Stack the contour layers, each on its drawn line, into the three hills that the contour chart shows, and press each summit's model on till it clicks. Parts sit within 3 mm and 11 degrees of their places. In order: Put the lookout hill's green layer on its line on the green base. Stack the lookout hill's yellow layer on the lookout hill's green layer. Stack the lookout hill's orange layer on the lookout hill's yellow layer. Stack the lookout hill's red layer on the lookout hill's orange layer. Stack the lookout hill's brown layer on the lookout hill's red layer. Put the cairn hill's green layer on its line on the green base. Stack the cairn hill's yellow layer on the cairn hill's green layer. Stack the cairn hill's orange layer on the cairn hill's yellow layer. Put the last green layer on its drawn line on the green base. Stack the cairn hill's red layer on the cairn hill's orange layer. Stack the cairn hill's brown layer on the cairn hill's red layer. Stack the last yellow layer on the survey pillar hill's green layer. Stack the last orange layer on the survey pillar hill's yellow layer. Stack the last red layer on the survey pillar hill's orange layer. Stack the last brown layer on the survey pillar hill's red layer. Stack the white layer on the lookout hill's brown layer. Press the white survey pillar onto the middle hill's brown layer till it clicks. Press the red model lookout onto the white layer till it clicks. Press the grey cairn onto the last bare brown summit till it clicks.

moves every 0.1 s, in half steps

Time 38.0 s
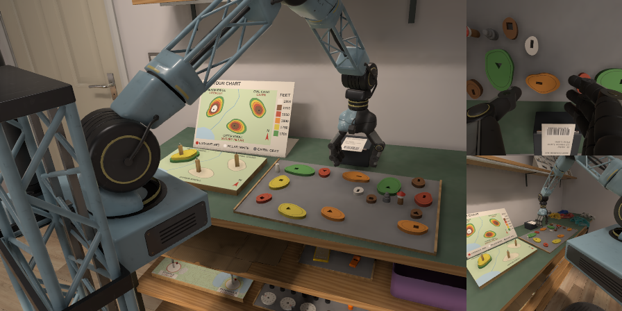C524 R592643539500600500413500549087t500443676i530554678m500554678r470554678e530500475

hold
R501512501500506500500t500503500i500497500m500497500r500497500
R501526501500512500500t500502500i500499500m500499500r500499500
R501540501501514501500t500505500i500498500m500497500r500498500
R501542501501514501500t500503500i500498500m500497500r500498500
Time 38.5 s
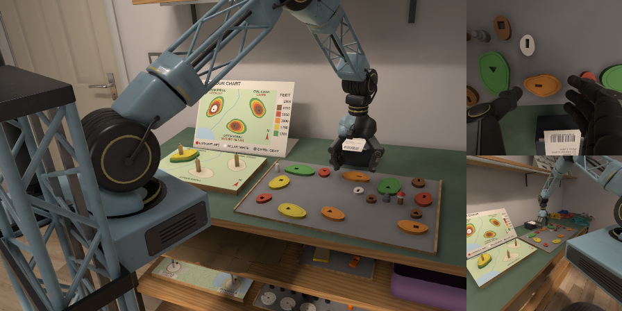C524 R592649539500600500417500555083t500446676i530552678m500552678r470553678e531503477

R501536501i500499500m500499500r500499500
R500526503t500505500i500497500m500497500r500497500
R499518501t500501500i500500499m500499500r500499500
R499510499i500499500r500498500
R500504500
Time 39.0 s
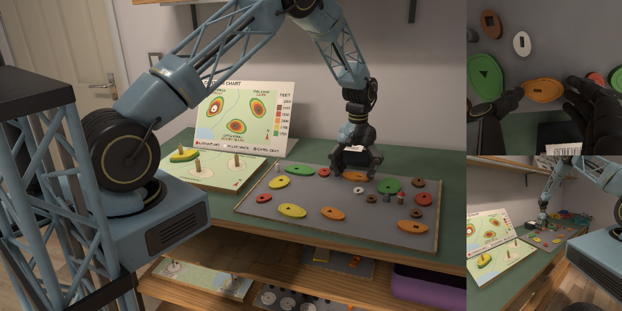C524 R592654539500600500418499557078t500449676i530551678m500550678r470550678e533507478

hold
Rt500499500
hold
Rt500498500
Rt500503500i500497500m500496500r500497500
Rt500507500i500493500m500493500r500493500
Rt500511500i500490500m500490500r500490500
Rt500501500i500499500m500499500r500499500
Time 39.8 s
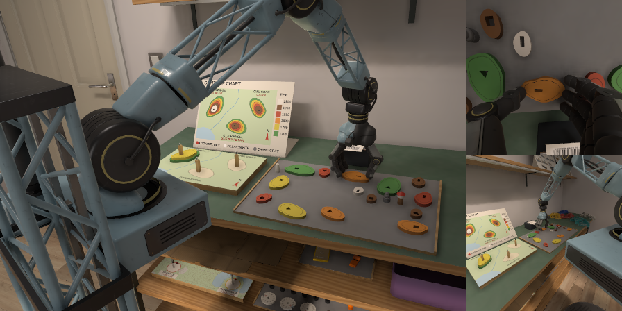C524 R592654539500600500418500557066t500454676i530543678m500544678r470543678e533507478

Rt500504500i500498500m500497500r500498500
Rt500507499i500497499m500495499r500497499
Rt500509499i500495499r500495499
Rm500494499
Ri500497500m500495500r500497500
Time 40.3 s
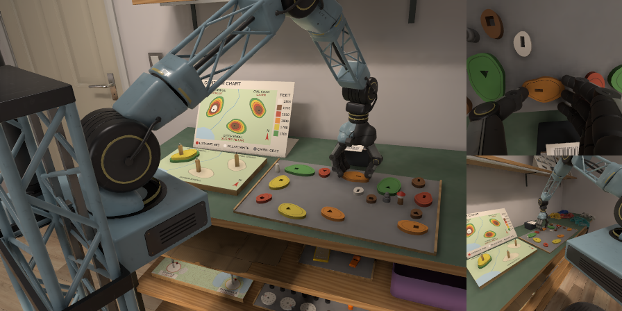C524 R592654539500600501418500557062t500458675i530539677m500544678r470539677e533507478

hold
Rt500506499
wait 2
R497484500500502500500
R489464503499504499500
R469432513499514499500
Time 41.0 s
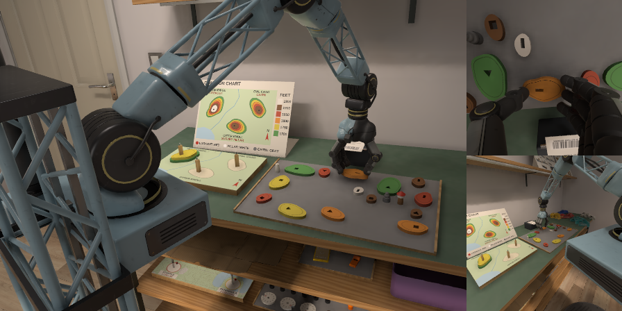C524 R591649540500600500419500559062t500459675i530538678m500544678r470538677e531504478

R442410522500524500500
R414398535500536500500
R387406543500544500500
R372436551499548501500
R369464551499548501500
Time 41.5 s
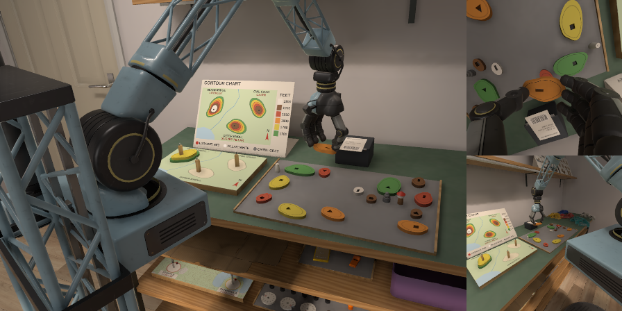C524 R566629549500600501444499583062t500459675i530538678m500544678r470538677e512485481

R372488551499548501500
R372494551499548501500
R369500551499548501500
R371498550499548501500e410484545
R371500550499548501500e408488544
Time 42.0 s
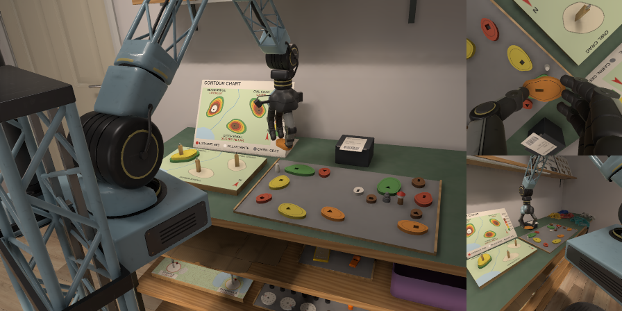C524 R533628562500600500484500599062t500459675i530538678m500544678r470538677e490479491

R371498550499546501500
R372500551500546500500
R371500550500548500500
R371500550500548500500
R371498550500548500500
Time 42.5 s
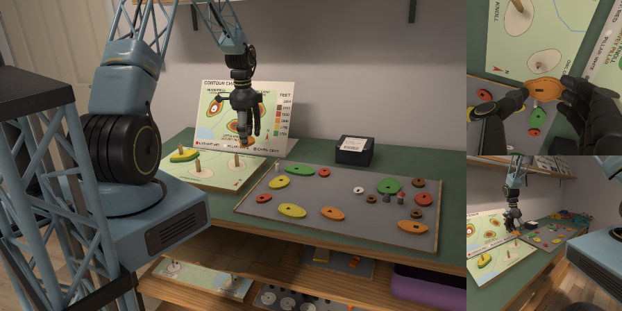C524 R501628575500600500526500597062t500459675i530538678m500544678r470538677e468477500

R372500548500548500500
R371500550500548500500
R372500551500548500500
R372498551501548501500
R371498550501548501500
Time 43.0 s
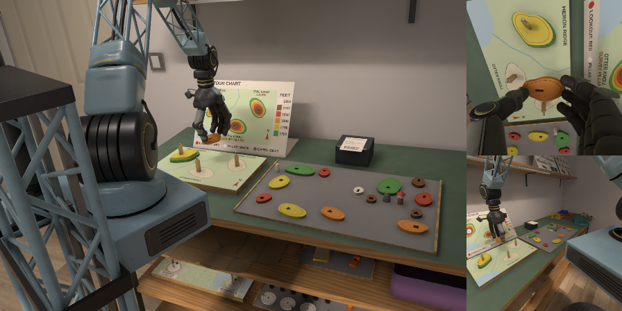C524 R468628587500600500564500577062t500459675i530538678m500544678r470538677e445479506

R372500548500546500500
R379504546500546500500e406526520
R391508542500544500500e414528517
R419514532501532501500
R450520519501520501500
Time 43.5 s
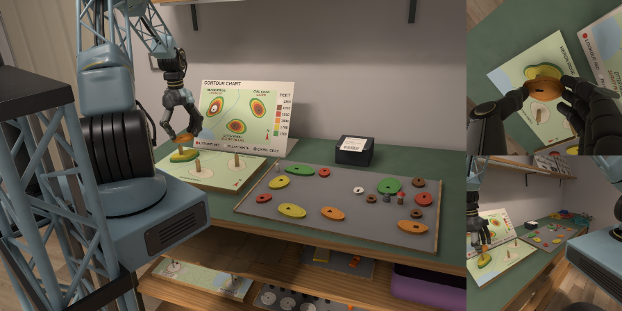C524 R441630597500600500587500550062t500459675i530538678m500544678r470538677e425485510

R479514508501510501500
R493506502500504500500
hold
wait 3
R501498499
hold
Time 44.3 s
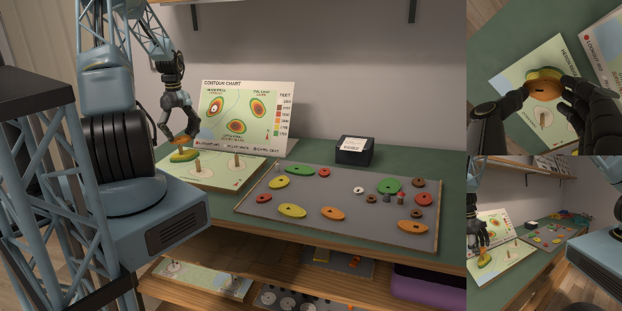C524 R440631598500600500588500548062t500459675i530538678m500544678r470538677e423487512

hold
hold
R501500499497500497500
R500502500493500493500
R499506501491500492500
R499510501
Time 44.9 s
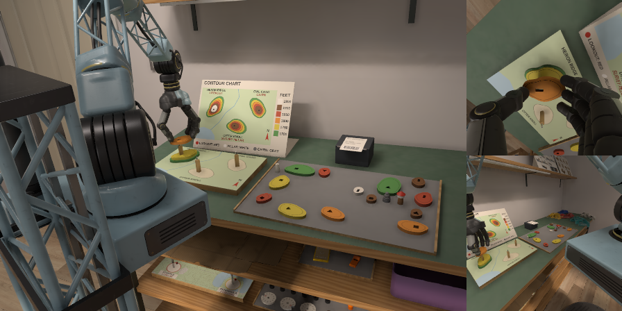C524 R440632598503600496588499548062t500459675i530538678m500544678r470538677e420489513

R503512500
R503510500
R500510500
R500512500
R500512500
